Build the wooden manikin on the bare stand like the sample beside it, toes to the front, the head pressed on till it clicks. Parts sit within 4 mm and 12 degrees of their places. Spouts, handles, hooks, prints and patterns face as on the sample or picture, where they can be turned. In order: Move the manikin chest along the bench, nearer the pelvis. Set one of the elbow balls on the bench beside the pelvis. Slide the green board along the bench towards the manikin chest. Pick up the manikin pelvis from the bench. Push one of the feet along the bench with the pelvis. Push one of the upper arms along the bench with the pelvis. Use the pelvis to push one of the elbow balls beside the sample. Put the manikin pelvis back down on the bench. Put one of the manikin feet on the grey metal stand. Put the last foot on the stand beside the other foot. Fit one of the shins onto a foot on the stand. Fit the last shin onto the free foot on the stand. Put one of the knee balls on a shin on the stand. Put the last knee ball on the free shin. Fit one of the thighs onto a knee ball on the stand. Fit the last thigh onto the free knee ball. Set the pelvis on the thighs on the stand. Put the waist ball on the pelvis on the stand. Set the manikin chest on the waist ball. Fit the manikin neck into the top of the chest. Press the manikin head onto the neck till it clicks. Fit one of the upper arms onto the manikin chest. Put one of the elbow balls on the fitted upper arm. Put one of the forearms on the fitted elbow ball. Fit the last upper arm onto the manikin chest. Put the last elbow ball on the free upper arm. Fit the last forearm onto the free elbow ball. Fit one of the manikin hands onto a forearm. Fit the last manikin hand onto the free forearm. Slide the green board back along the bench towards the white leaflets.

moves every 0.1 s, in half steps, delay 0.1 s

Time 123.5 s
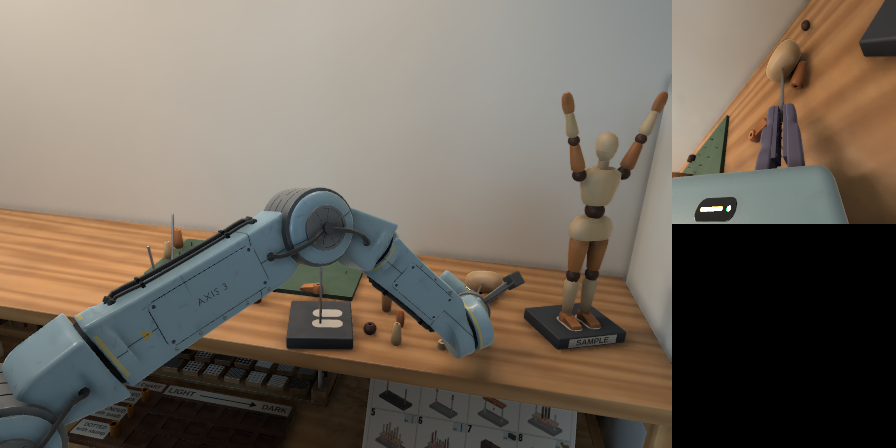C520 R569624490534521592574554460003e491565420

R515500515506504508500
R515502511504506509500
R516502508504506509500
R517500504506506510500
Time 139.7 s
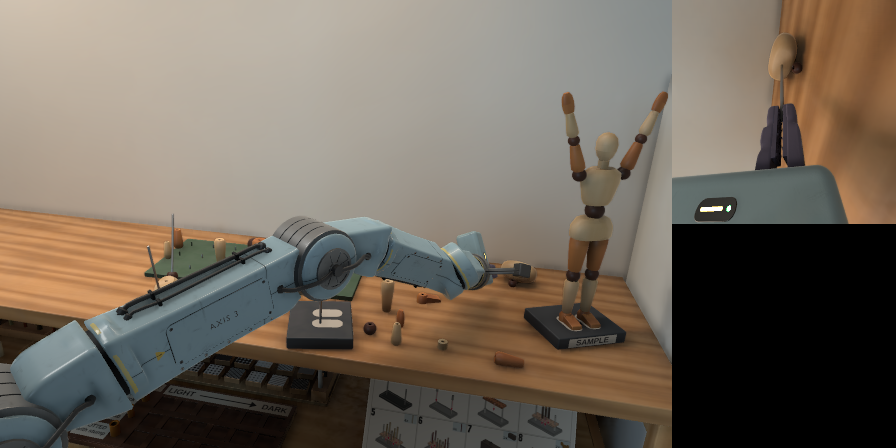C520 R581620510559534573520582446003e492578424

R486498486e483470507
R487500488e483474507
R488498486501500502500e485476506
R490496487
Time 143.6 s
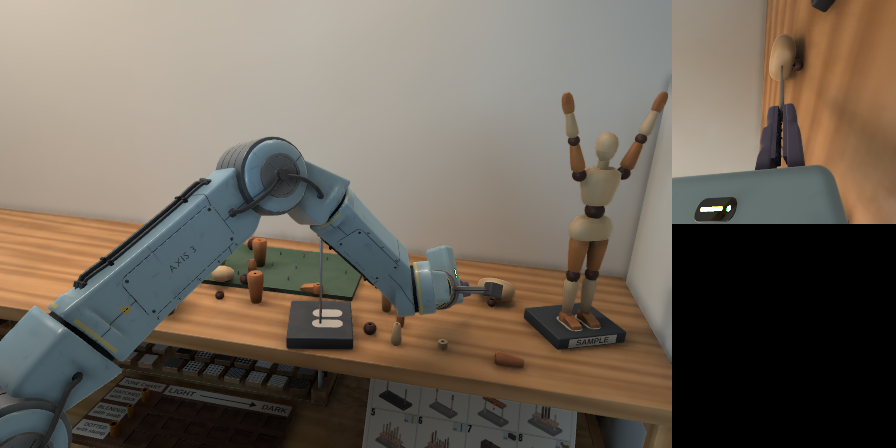C520 R562620488560535571517582445003e475550427

R483500475
R483500475
R483498475501502502500
R483500475
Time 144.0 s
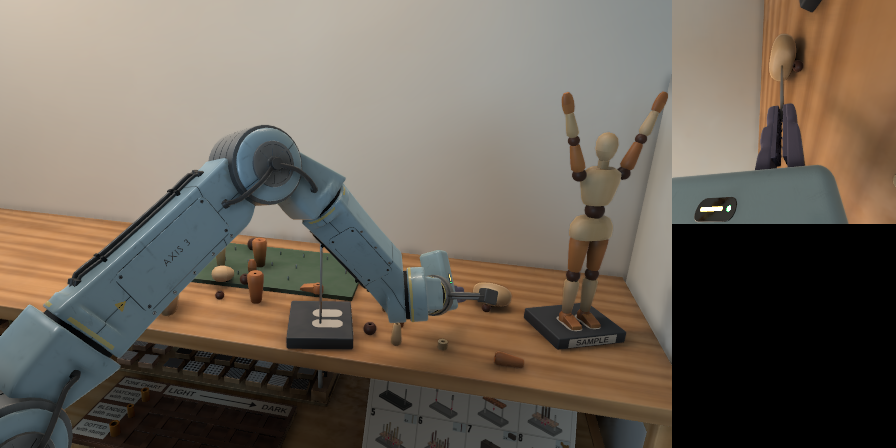C520 R559620482561536571516582445003e473547425

R484500476
R484500476502500499500
R485500480
R489500485
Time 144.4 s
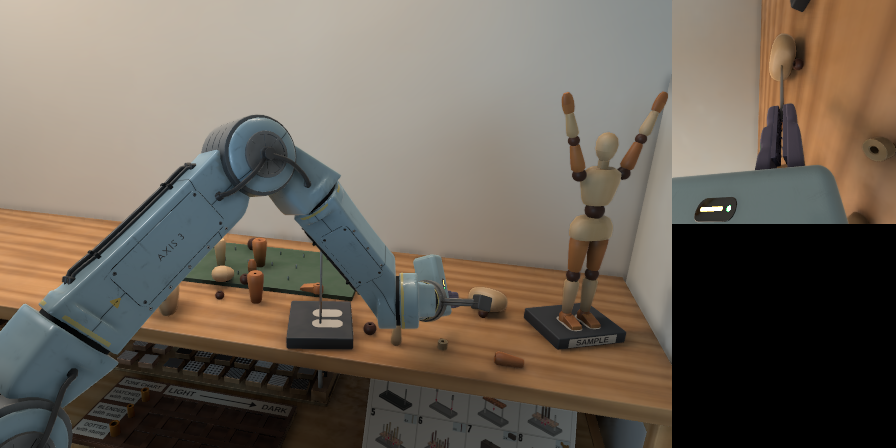C520 R555620477561535571516582446003e472543424

R494500490
R495500493
R498500494
hold
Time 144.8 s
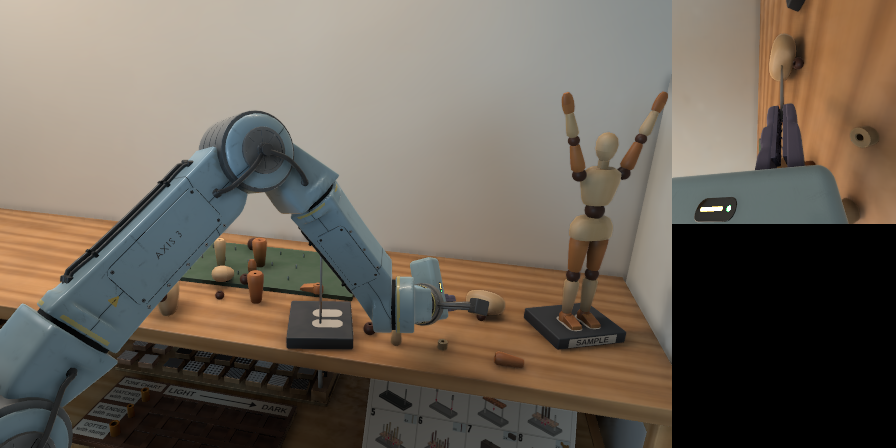C520 R553620475561535571516582446003e471542423

R499500498
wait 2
R500498500
R500490500e500490500
R500474500e501474502
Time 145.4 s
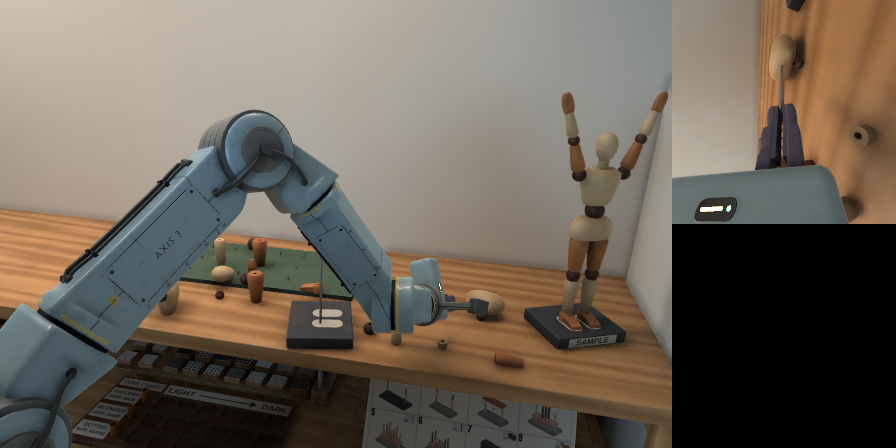C520 R553620475561535571516582446003e471542423

R500458500e498460501
R500452500e497456499
R500452500e497454497
R500460500e500460500
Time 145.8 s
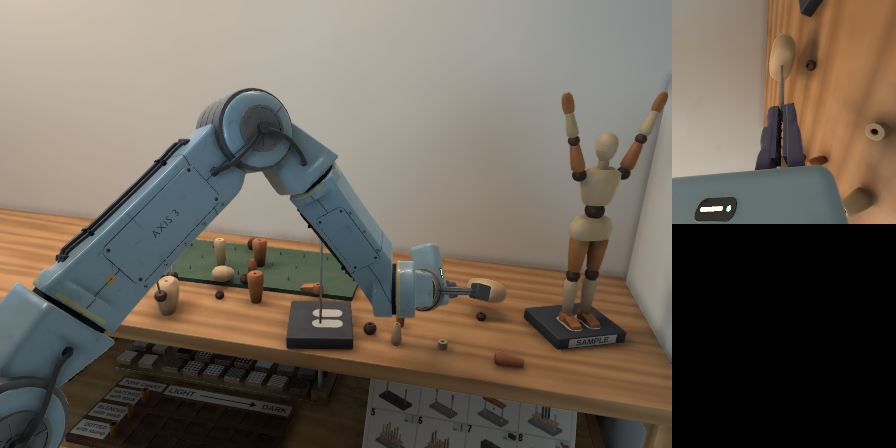C520 R553612475561536571515582446003e470534423

R500474500e504472505
Re502488506
hold
hold
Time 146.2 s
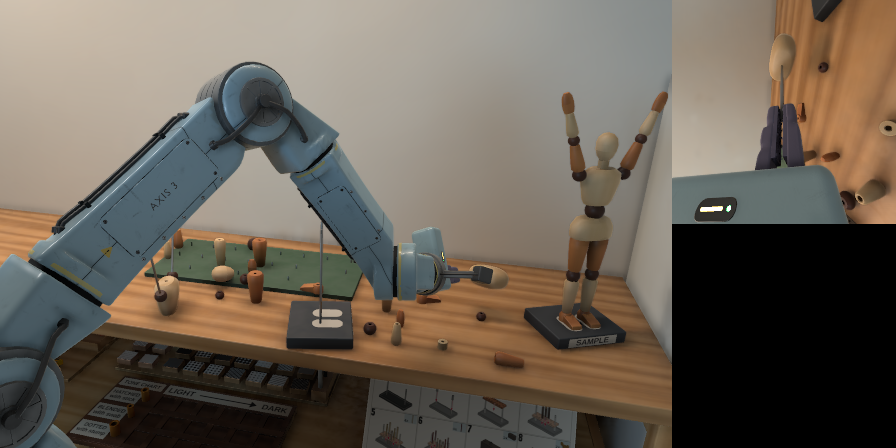C520 R553606475561536571515582446003e471528423

hold
hold
R500494500498496501500
R502488499494492500500
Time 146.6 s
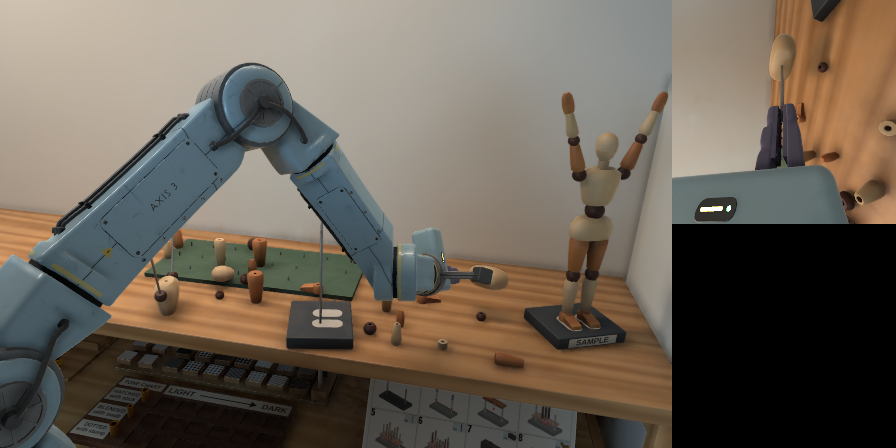C520 R553607475561536571515582446003e471528423

R502480499487488499500
R500474500481484497500
R498468501479480496500
R494466502475476497500
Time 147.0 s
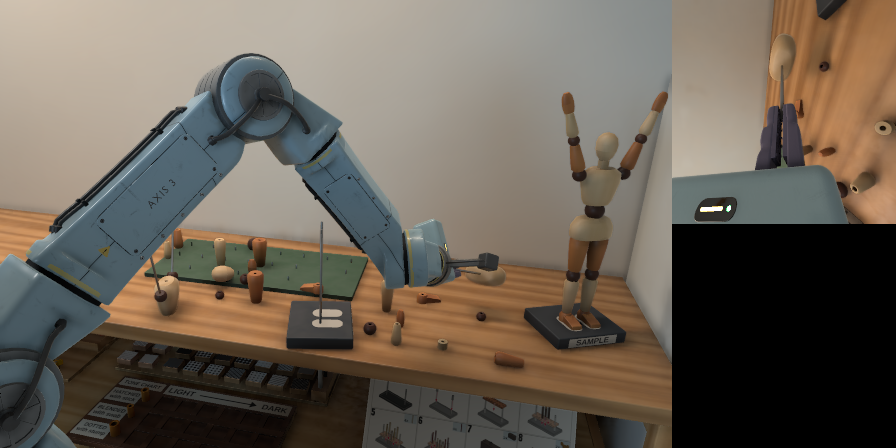C520 R553603475555542572521577439003e471524419

R493462503472476496500
R490460506472474496500
R487462510474474495500e487482490
R485464511474474494500e474488511
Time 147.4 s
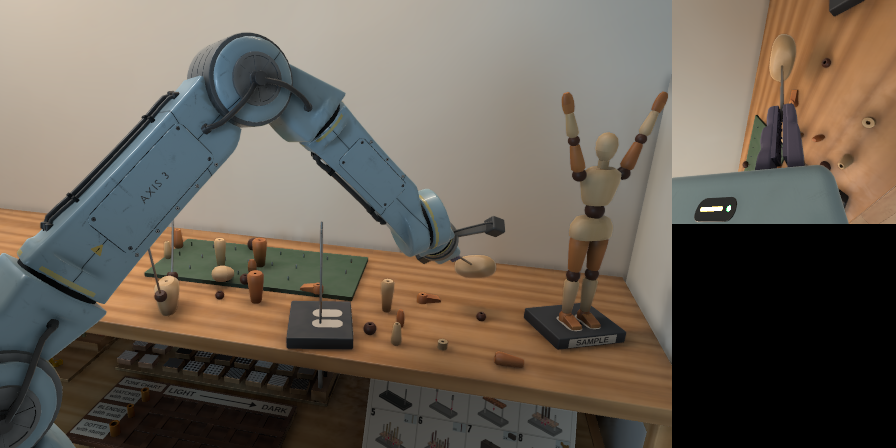C520 R551595476542556572535563430003e472518412

R475466517472472494500e471492519
R473466518472472494500e475492513
R470466517472472494500e477492512
R466466518471472493500e474494515
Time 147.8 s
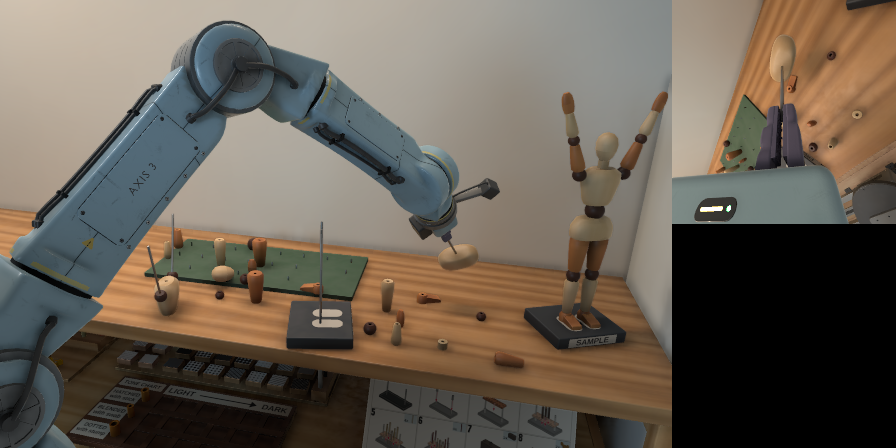C520 R547588479531568566552546428003e466516414

R463468522471472493500e472496520
R460470523474472494500
R455472523474470494500
R449472523474468494500
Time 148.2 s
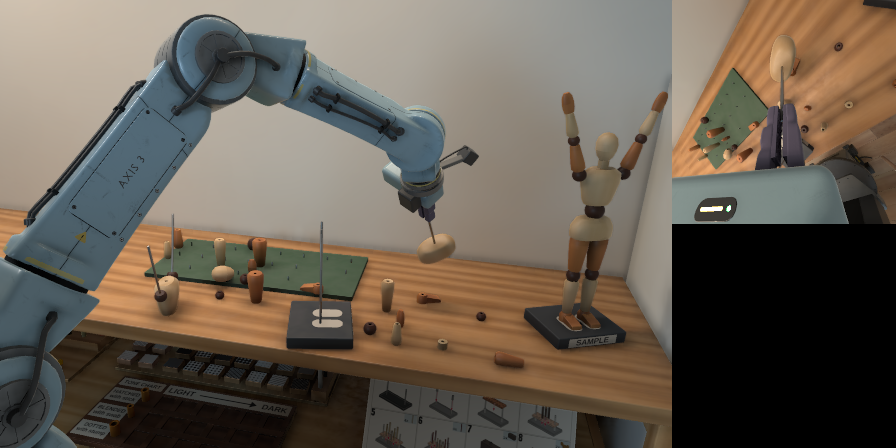C520 R539581483522580556568528433003e460515418

R445474525474468494500
R443474525475468493500
R439476525476470495500
R436476524476468495500
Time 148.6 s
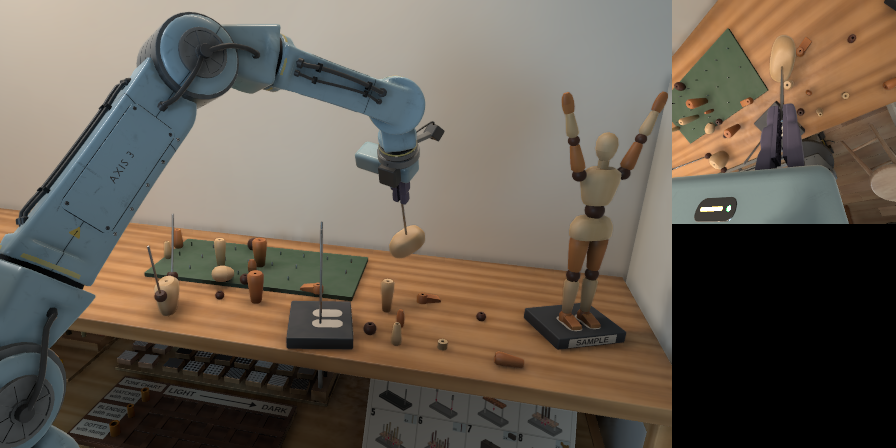C520 R527575488514589543584512447003e454514422

R431478522476468495500
R426480520477468497500
R425484518479468496500
R422486515480466498500
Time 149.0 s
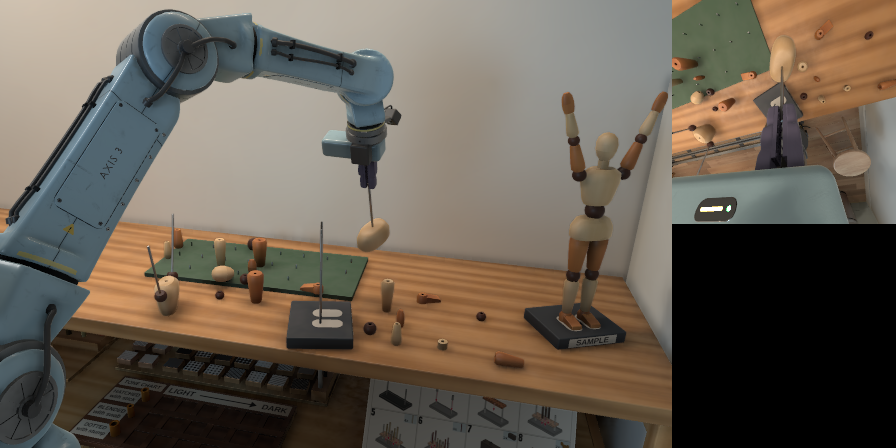C520 R512570492509595529595501468003e447514425

R420488511480468498500
R421490507480468499500
R421494502482470499500
R421498498484470498500
